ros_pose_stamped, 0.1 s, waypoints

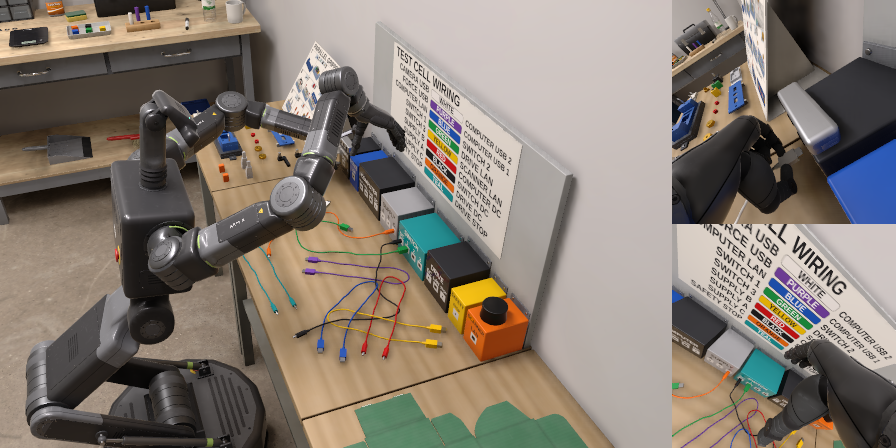R 593 -119 374, 0 0 -100, 100 0 0, 96, tips 15 -12 123, 21 106 124, 4 106 125, -13 107 122, -28 104 102. L 654 356 35, 19 2 -98, -5 -100 -3, 4, tips 18 -33 107, 18 -59 109, 7 -45 63, -10 -42 56, -22 -42 51. Base. Camera -3 -1412 1183, 29 75 -59, 93 -36 0
right_pose: {position: {x: 0.5931, y: -0.1186, z: 0.3745}, orientation: {x: -0.708, y: -0.707, z: 0.001, w: 0.000}}
right_gripper: {position: 0.0960}
right_thumb: {thumb_x: 0.0150, thumb_y: -0.0120, thumb_z: 0.1231}
right_index: {index_x: 0.0211, index_y: 0.1056, index_z: 0.1242}
right_middle: {middle_x: 0.0040, middle_y: 0.1063, middle_z: 0.1253}
right_ring: {ring_x: -0.0125, ring_y: 0.1067, ring_z: 0.1216}
right_little: {little_x: -0.0281, little_y: 0.1043, little_z: 0.1022}
left_pose: {position: {x: 0.6538, y: 0.3564, z: 0.0348}, orientation: {x: -0.995, y: 0.027, z: -0.096, w: 0.012}}
left_gripper: {position: 0.0045}
left_thumb: {thumb_x: 0.0183, thumb_y: -0.0327, thumb_z: 0.1070}
left_index: {index_x: 0.0181, index_y: -0.0588, index_z: 0.1088}
left_middle: {middle_x: 0.0067, middle_y: -0.0454, middle_z: 0.0630}
left_ring: {ring_x: -0.0099, ring_y: -0.0421, ring_z: 0.0560}
left_little: {little_x: -0.0218, little_y: -0.0417, little_z: 0.0507}
base: {forward: 0.0000, left: 0.0000, turn_left: 0.000}

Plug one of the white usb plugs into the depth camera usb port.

right_pose: {position: {x: 0.5933, y: -0.1186, z: 0.3742}, orientation: {x: -0.708, y: -0.707, z: 0.001, w: 0.000}}
right_thumb: {thumb_x: 0.0149, thumb_y: -0.0120, thumb_z: 0.1231}
left_pose: {position: {x: 0.6603, y: 0.3555, z: 0.0350}, orientation: {x: -0.998, y: 0.028, z: -0.050, w: 0.013}}
left_gripper: {position: 0.0000}
left_thumb: {thumb_x: 0.0200, thumb_y: -0.0541, thumb_z: 0.0932}
left_index: {index_x: 0.0232, index_y: -0.0369, index_z: 0.0930}
left_middle: {middle_x: 0.0067, middle_y: -0.0446, middle_z: 0.0636}
left_ring: {ring_x: -0.0104, ring_y: -0.0415, ring_z: 0.0566}
left_little: {little_x: -0.0210, little_y: -0.0409, little_z: 0.0511}
base: {forward: 0.0000, left: 0.0008, turn_left: 0.000}
